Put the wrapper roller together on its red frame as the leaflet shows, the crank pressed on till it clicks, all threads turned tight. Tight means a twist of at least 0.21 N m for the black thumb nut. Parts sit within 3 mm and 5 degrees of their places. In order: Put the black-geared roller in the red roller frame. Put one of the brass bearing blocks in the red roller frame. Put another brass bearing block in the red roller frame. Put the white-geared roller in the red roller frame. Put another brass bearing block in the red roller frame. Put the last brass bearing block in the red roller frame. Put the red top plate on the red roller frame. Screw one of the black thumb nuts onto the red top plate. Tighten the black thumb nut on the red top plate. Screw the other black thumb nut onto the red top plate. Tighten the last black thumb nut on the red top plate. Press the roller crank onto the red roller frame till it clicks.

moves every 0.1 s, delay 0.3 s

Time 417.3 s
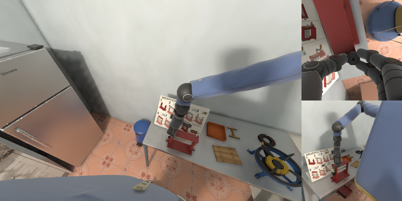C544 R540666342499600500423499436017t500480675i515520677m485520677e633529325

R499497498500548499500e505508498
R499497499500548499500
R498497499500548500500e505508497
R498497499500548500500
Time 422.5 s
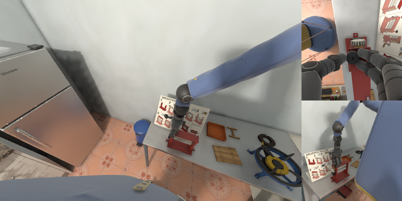C544 R539666341500600500549500587021t500477676i515521678m485520678e617506328

R498499501500546500500
R498498501500548499500
R498498501500548499500e509512499
R498499501500548500500
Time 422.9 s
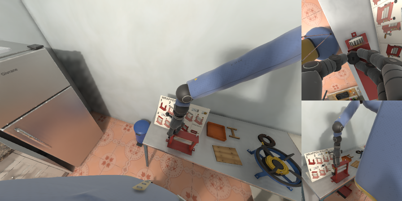C544 R539666341500600499583500556017t500480675i515520677m485519677e620509328

R499499501500548500500e511512497
R499499501500548499500
R500499501500548499500
R500499501501548500500e511511497
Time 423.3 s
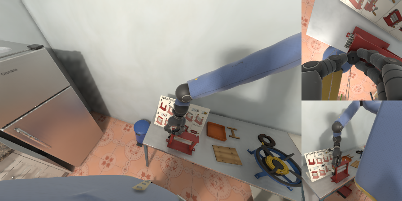C544 R539666342500600499600500495017t500480675i515520677m485519677e622513327

R500499501501548500500
R501499501500549499500
R501499501500549499500e510510497
R501499500500548500500
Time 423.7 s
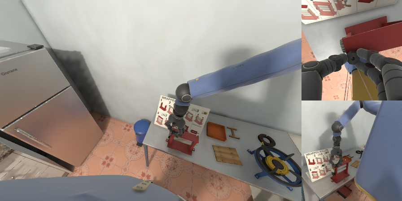C544 R539666342500600500571500430017t500480675i515520677m485519677e626518327

R501499500500547500500
R501499499500548499500e507510498
R501499499500549499500
R501499499500548499500
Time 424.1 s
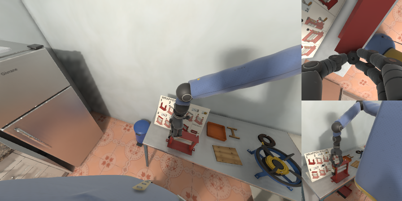C544 R540666343499600499497499400017t500480675i515520677m485519677e630524326

R501499498500548499500e507510497
R500499498500548499500
R500499498500548499500e506510498
R500499498500548499500
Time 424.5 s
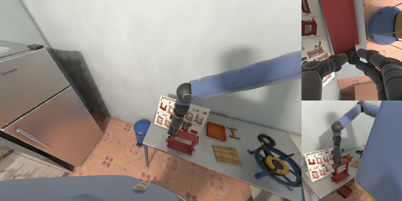C544 R540666343500600499430499428017t500480675i515520677m485519677e632528325

R499499498500548499500e506510498
R499499498500548499500
R499499498500548499500e504509498
R498499498500548499500
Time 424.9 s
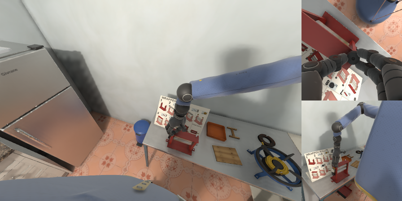C544 R540667342500600499401500484017t500480675i515520677m485519677e634532325

R498499498500549499500
R498499498500548499500e506509498
R498499499500548499500t500518492i500485494m500486494
R497499499500548499500t500503499i500497499m500497499e504507499
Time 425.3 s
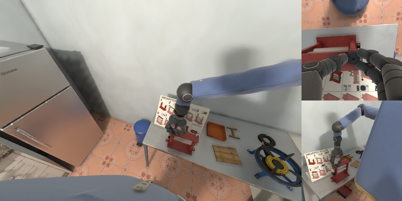C544 R540666341500600499421500562017t500480675i515520677m485519677e636537324

R497499499500544500500t500499500i500501500m500501500
R498499499500526500500t500498500i500502500m500502500
Rt500497500i500504500m500504500
Rt500495500i500505500m500506500
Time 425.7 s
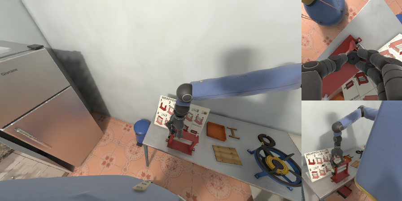C544 R540666341500600500473500596019t500479676i515521678m485520677e637540324

Rt500494500i500506500m500507500
hold
R499499500500496500500t500498501i500502501m500503501
R499499500500478500500t500499501m500501501
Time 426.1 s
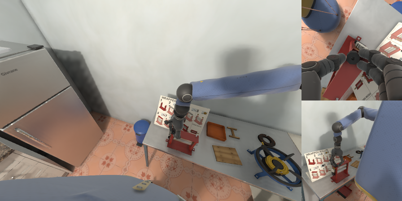C544 R540666341500600500487500599028t500474676i515525678m485524677e637541324

R499499500500460500500e498492500
R499498500500453500500i500499500
R499498500500452500500
R500499500500453500500e500492499
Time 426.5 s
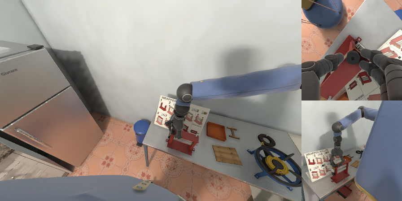C544 R540666341500600500457500590035t500471677i515528679m485528678e636539324

R500499500500452500500
R499499501500452500500e499491500
R499499501500453500500
R499499501500453500500e498491500
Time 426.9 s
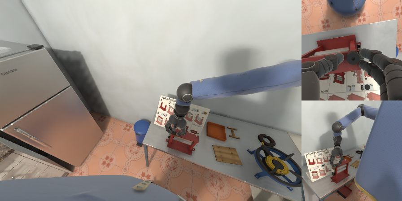C544 R540666342500600499412500547035t500471677i515528679m485528678e636536324

R498499500500452500500
R498499500500452500500e498491500
R498499500500452500500
R497499500500452501500e497491500
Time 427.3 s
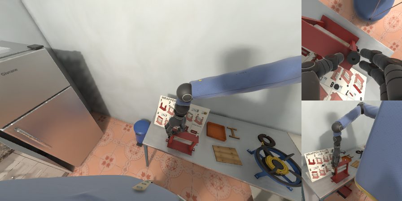C544 R540666342500600499403500477035t500471677i515528679m485528678e634532325

R497498500500452501500
R498498500500452500500
R498499500500452500500e495491501
R498499500500452500500
